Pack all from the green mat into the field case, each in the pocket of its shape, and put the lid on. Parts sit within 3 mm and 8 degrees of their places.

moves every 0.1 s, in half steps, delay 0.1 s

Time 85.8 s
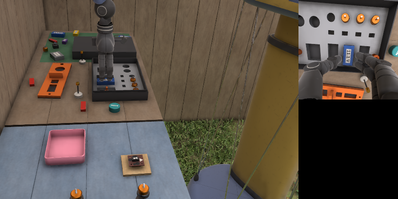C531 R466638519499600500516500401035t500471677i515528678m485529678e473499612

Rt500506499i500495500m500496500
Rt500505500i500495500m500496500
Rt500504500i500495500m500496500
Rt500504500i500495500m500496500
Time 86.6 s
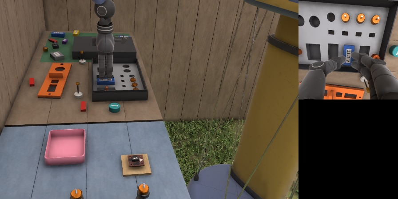C531 R466638519499600500516500401012t500483676i515516678m485519678e473499612

Rt500504500m500496500
Rm500496500
Rm500496500
Rt500502499i500498499m500499499
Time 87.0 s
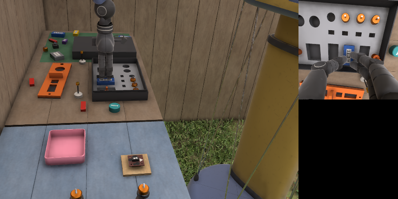C531 R466638519499600500516500401005t500486676i515513678m485514678e473499612

R504498499t500500501i500499500m500498500
Rt500502500i500498500m500499500
Rt500504498i500497499m500497499
Rt500499500i500501500m500499500
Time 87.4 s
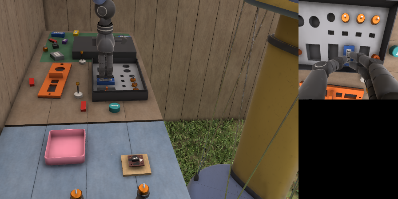C531 R466639519499600500516500401000t500489675i515510677m485512677e473499612

R504498499
hold
R505498497
hold
R502502499
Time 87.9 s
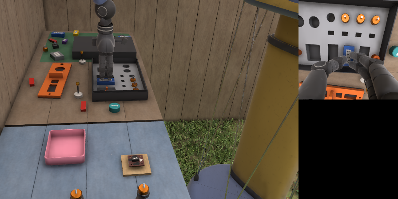C531 R466639518499600500516500401003t500486676i515512678m485512678e473499612

R502508499
R502514499
R502518499
R502516501
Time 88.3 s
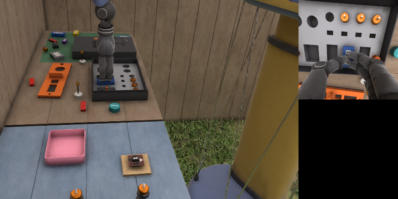C531 R466641518499600500516500401003t500486676i515512677m485512677e473501611

R504512501m500500501
R504500501i500501501e499496502
R504488501
R504478499
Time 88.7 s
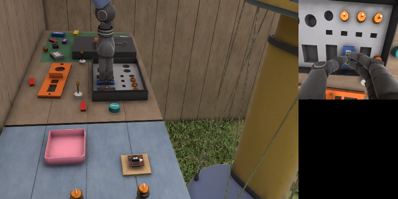C531 R466642519499600500516500401004t500486676i515513678m485512678e472500611

R504472499
R502478499i500499500
R502488499
hold
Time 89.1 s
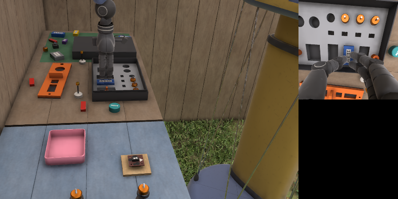C531 R466638518499600500516500401004t500486676i515513678m485512678e473499612

hold
R499486504t500496500i500504500m500504500
R492474512t500488500i500513500m500512500
R472474529498498501500t500487500i500514500m500514500
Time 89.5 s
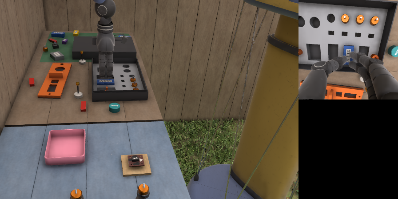C531 R466636519499600500516500401008t500484677i515514678m485514678e473497614

R450480545497496503500t500490500
R432486565496496505500e527478556
R420490576496496507500e530476559
R415494580496496507500
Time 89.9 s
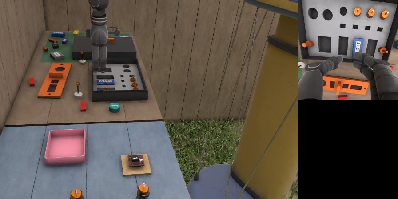C531 R454633530497600498519499402032t500472677i515526678m485526678e478493625

R416498581496496507500
R416498581496496507500
R415496580496496507500e527488542
R416496581496496507500e523490534
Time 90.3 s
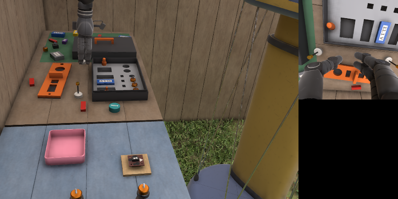C531 R435633548493600494522496403032t500472677i515527678m485527678e485490636

R415496580495496509500e520492529
R415496580495496509500
R414496582496496507500
R416498581496496507500
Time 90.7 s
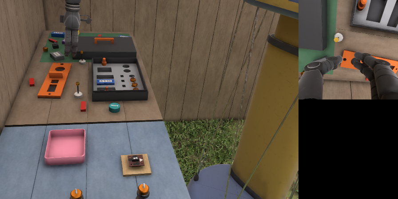C531 R416633565489599490526493404032t500472677i515527678m485527678e489489641

R416496581496496507500
R416496581496496507500e499502498
R416498581496496507500e493504489
R417500579496496507500e487510481
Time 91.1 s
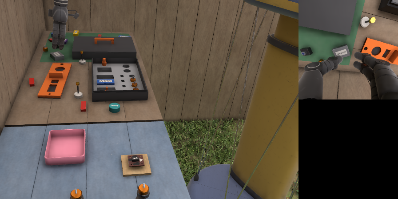C531 R397633583486598486529491405033t500472677i515527678m485527678e489489642

R420506576496496507500e483518474
R432512565496498507500e482524471
R449518549498498506500e481526467
R472522529
